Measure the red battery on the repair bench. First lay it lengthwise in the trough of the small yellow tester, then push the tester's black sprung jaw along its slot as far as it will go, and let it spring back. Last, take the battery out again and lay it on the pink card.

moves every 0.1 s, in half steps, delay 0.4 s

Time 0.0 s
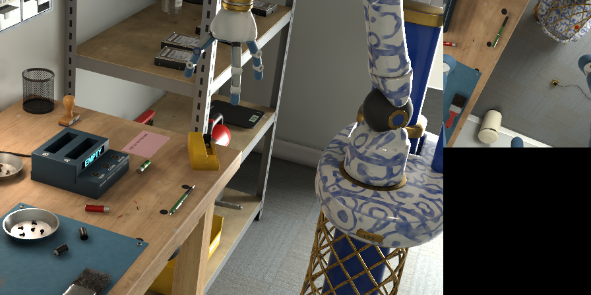C528 R516640583499600500594501465142t500418647i571541647m429541647e588587620

hold
R487508499500508500500t500506500i495497500m505497500
R465520496501522503500t500512500i490494500m510494500
R440536492501538503500t500511500i490494500m510494500
R420550489500552504500t500509499i491495499m509495499
R410560487500558504500t500506500i491495500m509495500
R405566488499560506500t500505500i490495500m510495500
R407572488499558506500t500506500i490494500m510494500
R412576488499558508500t500507500i490494500m510494500
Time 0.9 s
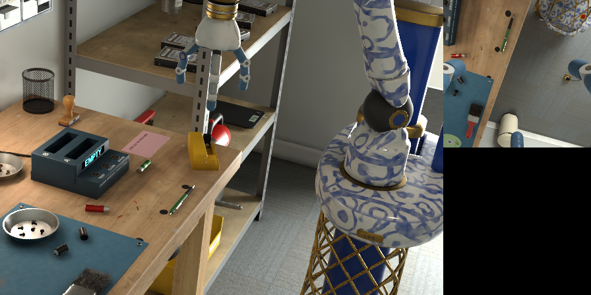C528 R504647581498600501581503442120t500431647i559534647m441534647e578591617

R416580488499556508500t500508500i490494500m510494500
R417582491499554508500t500508500i490494500m510494500
R417586491497552507500t500508500i490494500m510494500
R422588488497550507500t500508500i490494500m510494500
R430588490498546506500t500508500i489494500m511494500
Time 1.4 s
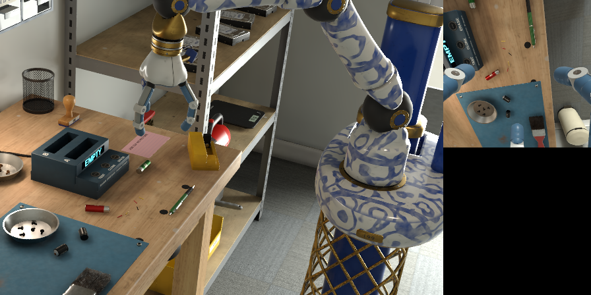C528 R480667578494600503538505408090t500442647i544525647m456525647e558606608

R442584493498538506500t500511500i489494500m511494500
R458568497498526506500t500512500i491495500m509495500
R475548498498514504500t500512500i495497500m505497500
R488528497499506502500t500512500i497498500m503498500
R496510498t500502499i497498499m503498499
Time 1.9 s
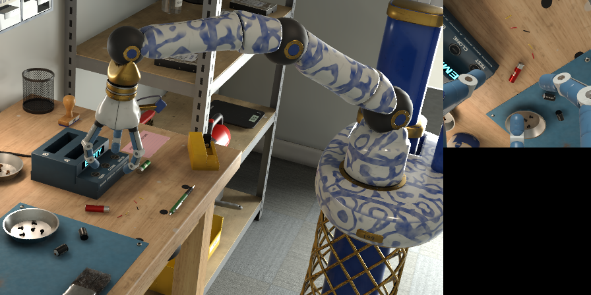C528 R460691575492600505495504400057t500455647i528517647m471516647e541629601

R500500500499500502500t500508497i487493495m513493495
Rt500503500i499500500m501500500
Ri503502501m497502501
Rt500502501i506503502
R501508498
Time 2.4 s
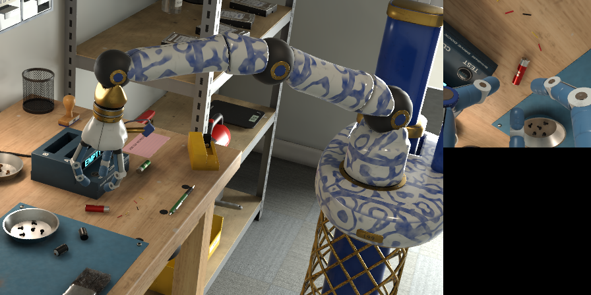C528 R457698575490599505488504401035t500469646i520511646m480511646e539634601

R502522494
R506536492
R507546490500498500500
R503544493
R500538496
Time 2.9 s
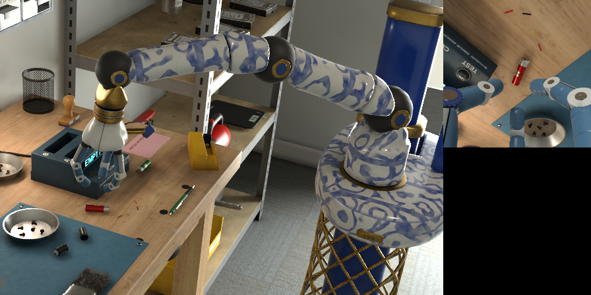C528 R457699575490599505488503401035t500474646i522513646m478513646e539634601

R498530499
R500522500
R500512500
R500504500
hold
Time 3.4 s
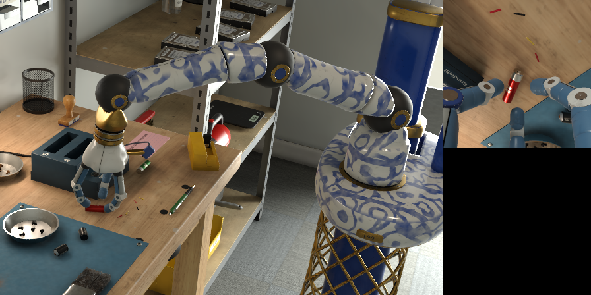C528 R457711573490599505489504401035t500474646i522513646m478513646e539636599

hold
R500500500t500502500i497498500m502498500
R500502500t500504500i496498500m504497500
Ri496498500
R500502500t500504500i496498500m504498500
Rt500504500i496498500m504498500
Rt500504500i496497500m504498500
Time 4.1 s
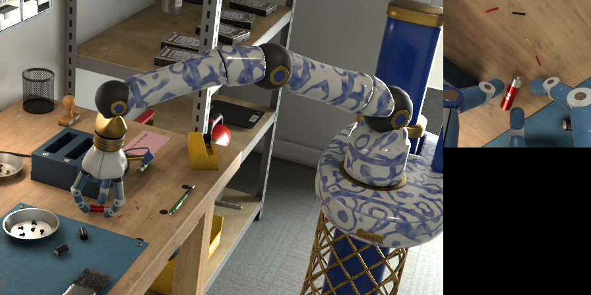C528 R457713573490599505489503401031t500476646i520512647m479512647e538637599

Rt500504500i496497500m504498500
Rt500504500i496497500m504497500
R500500500t500499500i496498500m505497500
Ri495497500m505497500
Ri500500499m506496499
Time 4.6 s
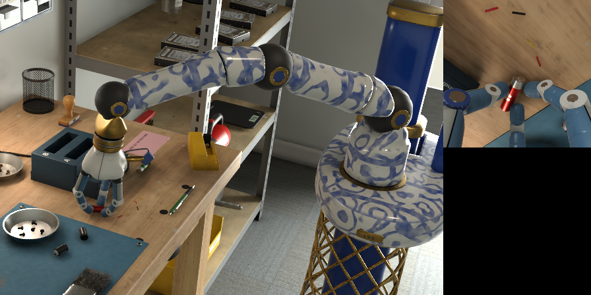C528 R457714573490599505489503401019t500482646i515508647m485509647e538638599

Rm506496499
Ri502501500m505496499
Rm505496499
R500502500t500502500i499500500m502498499
Rt500505498i494497497m506496496
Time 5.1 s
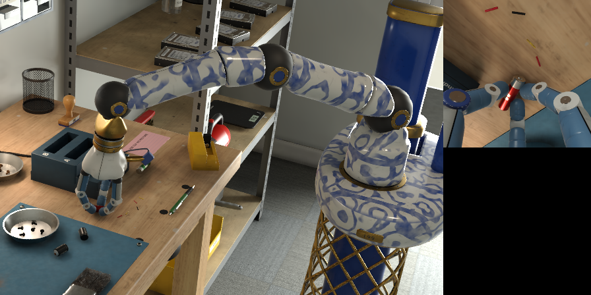C528 R457714573490599505489503401013t500480647i511506646m490506647e538638599

Rt500509496i490494494m510494493
Rt500509496i491494495m510493493
R500498500m509493494
R500490500t500508497
R500476500
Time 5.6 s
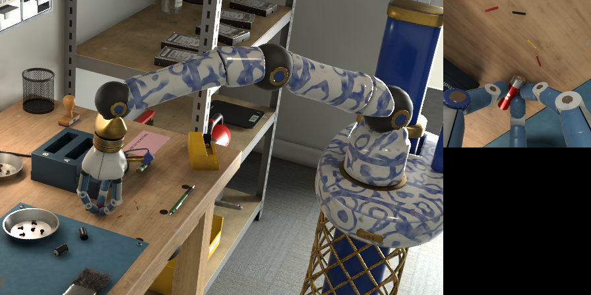C528 R457714573490599505489503401008t500481646i508505644m495505646e538638599

R502456501
R505442504500504500500
R514438517499510502500
R525442533500518504500
R544456554499530508500
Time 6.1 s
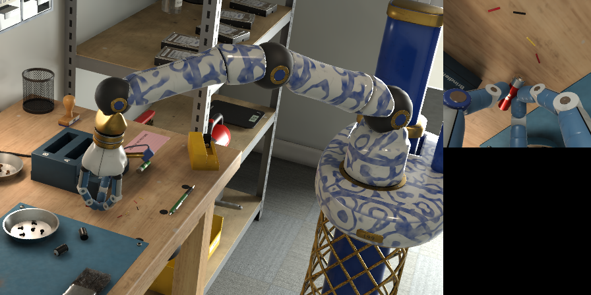C528 R457709573490599505489503401007t500482646i508505644m495505646e539636599

R561472572498540510500
R571480583495546511500
R574488586495548511500
R574492591495548511500
R572494590493548510500
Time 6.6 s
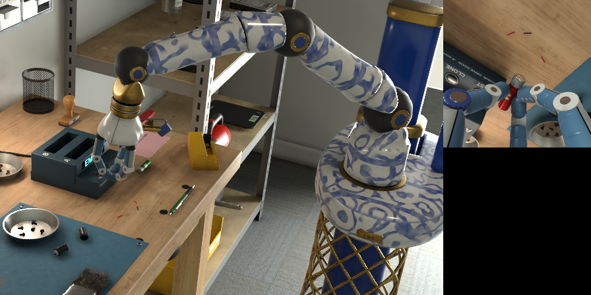C528 R464696582486599505471501404007t500482646i508505644m495505646e547620603

R573498588492548509500
R573500588492548509500
R575502589489548511500
R573506588487546510500
R572508590485546509500
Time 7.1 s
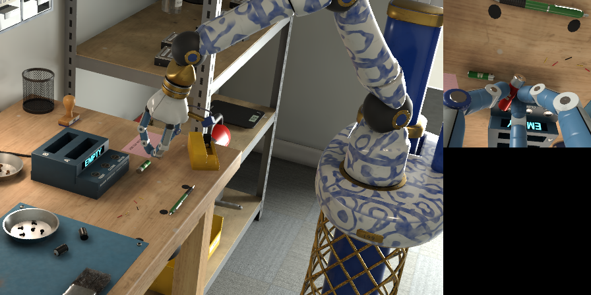C528 R484693606476597507432488427007t500482646i508505644m495505646e568597612

R570510586485546509500
R567512581486544507500
R560514574486538507500
R544516556491528507500
R527514533495518502500
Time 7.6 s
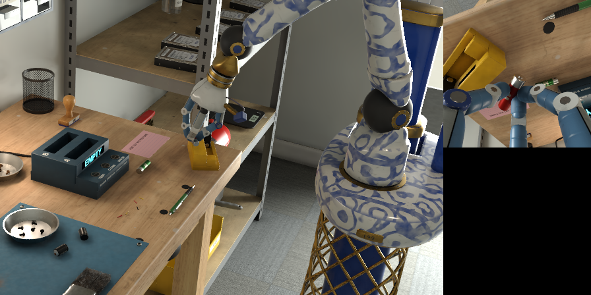C528 R506695633468595506409471470007t500482646i508505644m495505646e590586624

R511508515
R504502506500502500500
R500500500
hold
hold
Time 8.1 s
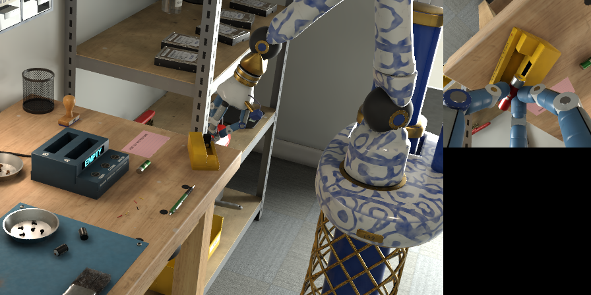C528 R516698645465593506406465494007t500482646i508505644m495505646e596584629

hold
R498506499498498499500
R496516500496494498500
R495526502496494498500
R496532500496494500500
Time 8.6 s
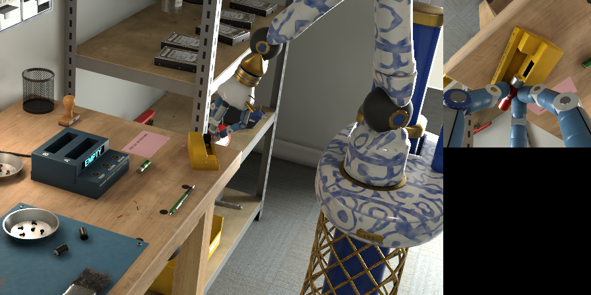C528 R516699646465593506407465494007t500482646i508505644m495505646e596584629

R496532498
R498528499498498499500
R496520498
R494512499
R494506499
